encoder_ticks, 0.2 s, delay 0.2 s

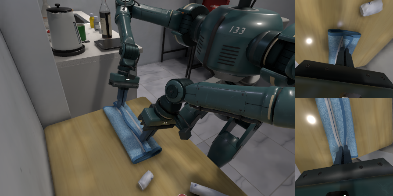R joints 106 45 -121 120 -108 49 -10, 450 -130 51, 33 24 -91, 94 -2 33, 4. L joints 99 37 -112 115 -108 54 -9, 456 73 53, 31 -27 -91, 94 -3 33, 3. Torso joints 323. Base. Camera 661 395 475, -44 -69 -57, -85 52 4
3250,2563,673,3411,818,2607,1935,4,3173,2471,776,3359,820,2658,1943,3,323,0,0,2048

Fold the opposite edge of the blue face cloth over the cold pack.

3251,2562,672,3413,811,2609,1941,1,3171,2470,776,3356,818,2657,1941,1,323,0,0,2048
